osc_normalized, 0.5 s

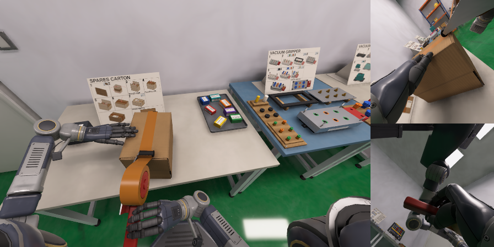R 148 137 938, -19 98 -3, -22 -2 98, 16, tips 14 28 124, 20 59 125, 4 60 126, -13 62 121, -27 63 109. L 462 277 907, 11 -38 -92, -17 90 -39, 29, tips 57 -104 74, 27 -143 97, 4 -153 103, -18 -143 100, -40 -123 85. Base. Head -3 47. Camera 110 -4 1408, 68 -4 -73, -5 -100 0

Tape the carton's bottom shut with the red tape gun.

[0.042, 0.001, -0.360, -0.005, -0.492, -0.003, 0.98, 0.000, 0.000, 0.000, 0.000, 0.000, 0.000, 0.000, 0.000, 0.000, 0.000, 0.000, 0.000, 0.000, 0.000, 0.000, 0.000, 0.000, 0.000, 0.000, 0.000, 0.000, 0.70, -0.008, 0.002, -0.001, 0.006, -0.006, -0.001, -0.001, -0.006, -0.005, 0.000, -0.028, -0.040, 0.000, 0.000, 0.000, 0.000, 0.000, 0.000, 0.000, 0.000]
